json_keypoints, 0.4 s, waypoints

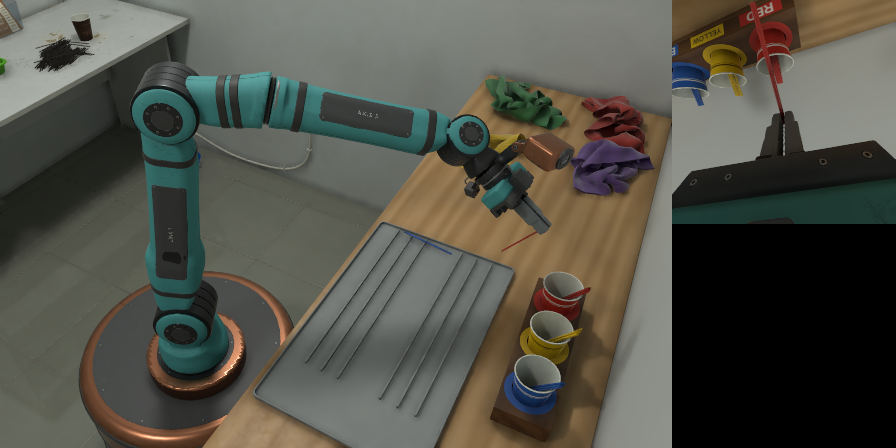R 617 544 225, 80 26 -55, -31 95 0, 5. Camera 1030 -277 977, -59 46 -67, 61 79 0
{"arm": {"points": [521.0, 512.9, 291.1, 620.4, 531.9, 225.4, 612.8, 555.4, 225.3]}}

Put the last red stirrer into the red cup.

{"arm": {"points": [596.2, 533.0, 261.7, 707.8, 553.3, 220.2, 700.0, 578.8, 220.2]}}
